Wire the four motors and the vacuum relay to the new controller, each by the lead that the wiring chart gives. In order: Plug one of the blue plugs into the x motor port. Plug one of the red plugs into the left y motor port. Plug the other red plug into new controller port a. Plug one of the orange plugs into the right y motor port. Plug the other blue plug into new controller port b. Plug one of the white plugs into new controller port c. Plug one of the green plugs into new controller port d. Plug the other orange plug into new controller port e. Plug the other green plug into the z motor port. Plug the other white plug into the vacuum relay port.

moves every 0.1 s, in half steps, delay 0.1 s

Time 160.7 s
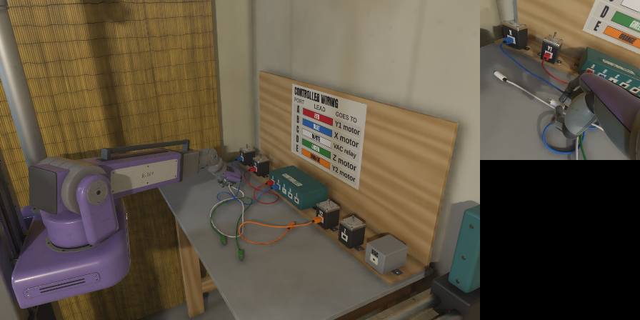C523 R491668578486594532593501537000t518536604i519558604m507533573r492529567l483531559e459616529

B502484500
hold
hold
hold
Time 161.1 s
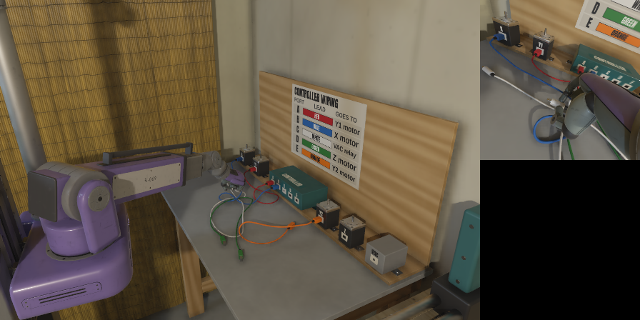C523 R493668572486594531593501537000t518536604i519558604m507533573r492529567l483531559e463616521

hold
hold
R511478488505514507500
R523456480510530516500
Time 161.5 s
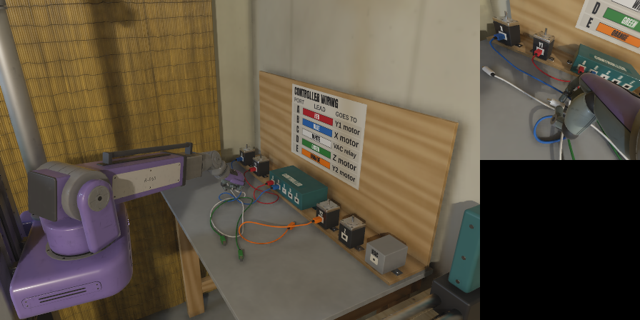C523 R493668572486594532593501536000t518536604i519558604m507533573r492529567l483531559e463616521

R534446471512544523500
R540446469514554527500i501495497m500500501
R544456468512560530500t500503497i501494496m500500499r500501498l501500500
R546470467510562530500t500505498i501494497m500500498r500500497
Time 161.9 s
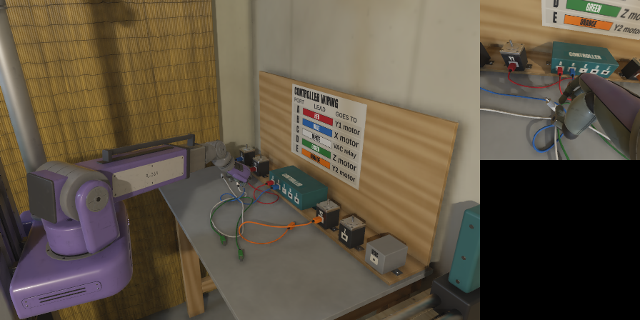C523 R500657567483587546599517504000t518537603i520554602m507533573r492529567l483531559e466607519

R548484467510562528500t500505498i501495498l501500499
R548494462507562527500t500506498i500495498m500500498r499500497
R546504461505562526500t501507497i501495497
R548512462502562525500i501494497
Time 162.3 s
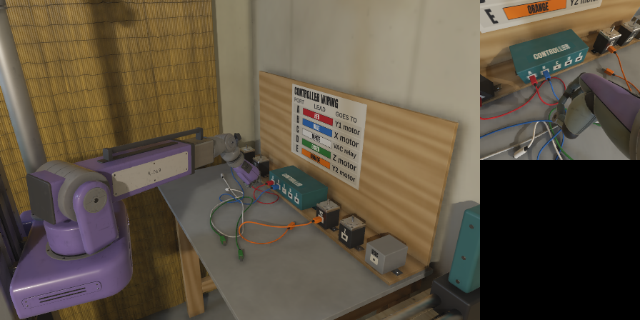C523 R510654560489581558585538463000t518541602i520551601m507533571r492529565l483531557e474602519

R548524468500564525500t501507497
R548534475498564524500r500500498
R549542489495558521500
R547544501493548517500t501507496l501500500
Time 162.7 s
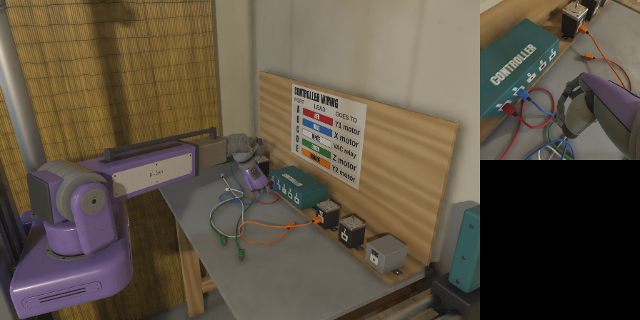C523 R521660554502580560552550431000t518541603i521551602m507533570r492529564l483531557e485603522

R537534508495530510500
R523518507
R511506502m500500499
hold
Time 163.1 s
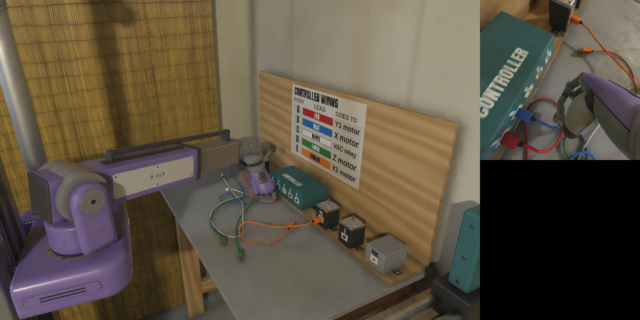C523 R528667556508582557535551421000t517541603i521551602m507533570r492529564l483531557e495608530

hold
hold
hold
R482472498502492493500t501506497i500496496m500500502r499500500l500500502
R463446504502482489500t500499500i499503500m500501508r499501504l500501504
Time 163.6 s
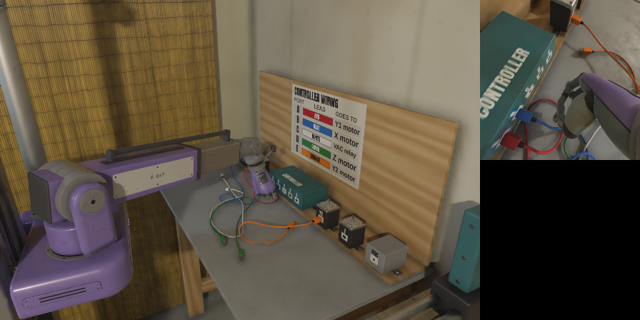C523 R528667556508582557536551422000t517541603i521551602m507533570r492529564l483531557e495608530

R445436536502466482500t500491502i498511503m500503511r499501506l500501511
R436442573501452478500t500489501i497515504m500503513r499502511l500501508
R430458598498444475500t500490501i497512503m500503510
R431476606493442475500t500494501i498506501r500501504l500501502
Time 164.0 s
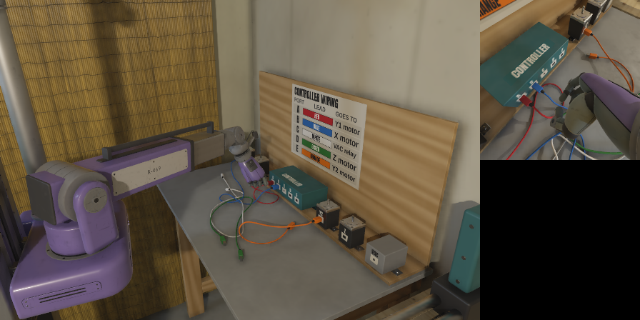C523 R516654567503581559563544436002t517532604i519563605m507535583r491530574l482531565e482601531

R433488608491442474500t500497500r500501502l500501505
R433494608490440472500t500499500
R429500607490440472500r500500501l500501502
R426510604491442474500l500500502
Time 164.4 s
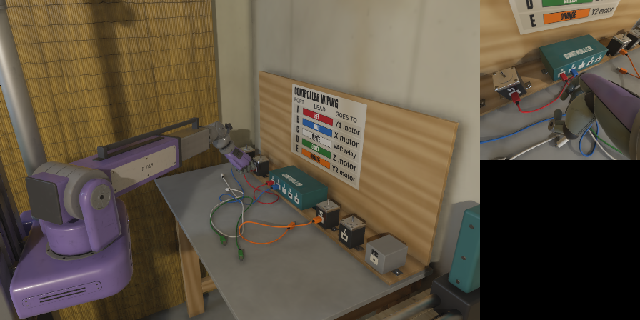C523 R501652590495586552591525467008t517529604i518567605m507537587r491532578l482532569e467601546

R426524599489446474500
R431540594487450475500
R438556578487458481500
R451560559487468487500
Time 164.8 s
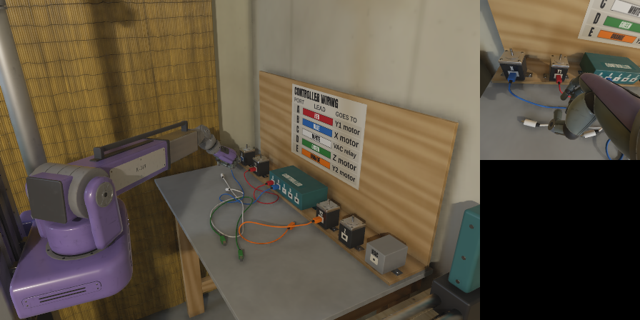C523 R486659610494591540600506503008t517529604i518567605m507537587r491531579l482532570e454608560

R468552536491480493500
R487538517494490496500
R497520503
hold
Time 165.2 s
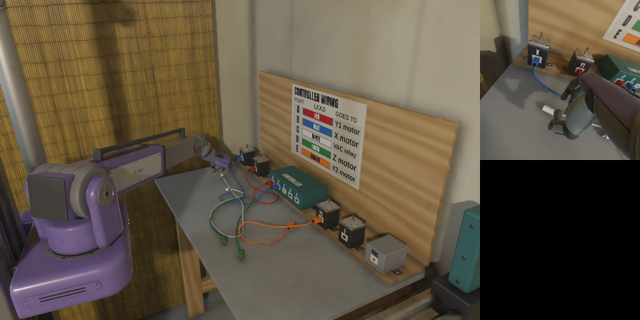C523 R480669617494594533599501516008t517529604i518567605m507537587r491531579l482532570e449617568

hold
hold
hold
R499512509
R496526518
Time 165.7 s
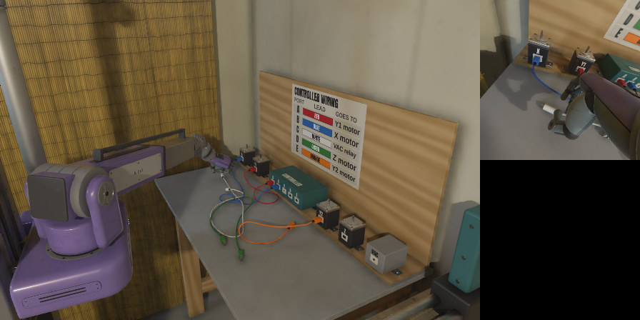C523 R480670617494594534599501516008t517529604i518567605m507537587r491531579l482532570e449618568

R496534514
R499532504
R501522497
R501514497
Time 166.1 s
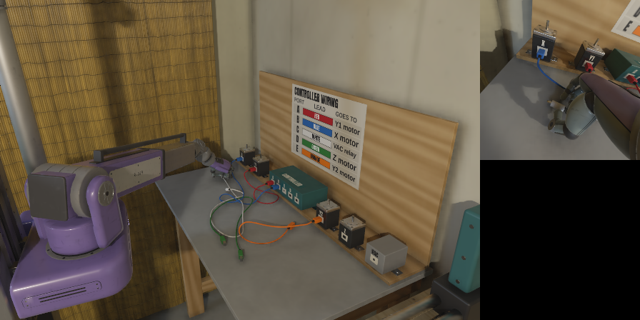C523 R480677620494594534599501516008t517529604i518567605m507537587r491531579l482532570e449625572

hold
R499502498500502500500
hold
hold
